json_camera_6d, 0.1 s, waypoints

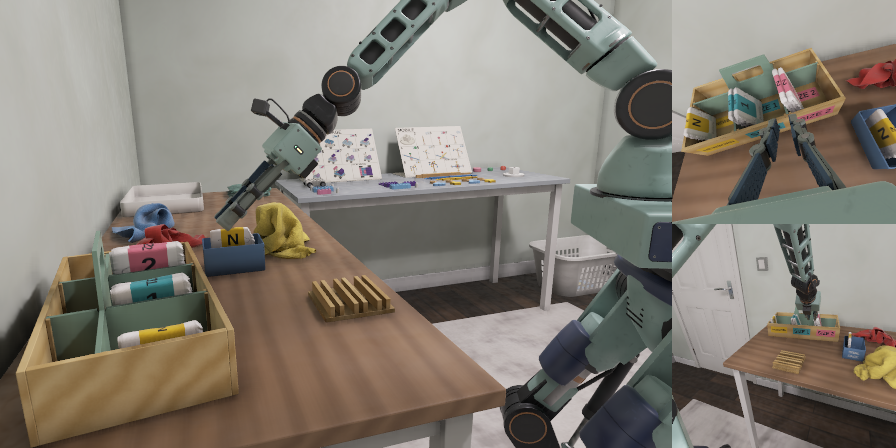R -177 -15 768, -67 74 -6, -34 -23 91, 20. Base. Camera 328, -2 -97 -24
{"arm": {"position": [-0.177, -0.015, 0.768], "rotation": [-0.664, -0.628, -0.406, -0.341, -0.230, 0.912], "gripper": 0.020}, "base": [0.000, 0.000, 0.000]}

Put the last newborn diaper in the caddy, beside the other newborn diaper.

{"arm": {"position": [-0.173, -0.041, 0.866], "rotation": [-0.670, -0.630, -0.393, -0.325, -0.227, 0.918], "gripper": 0.021}, "base": [0.000, 0.000, 0.000]}
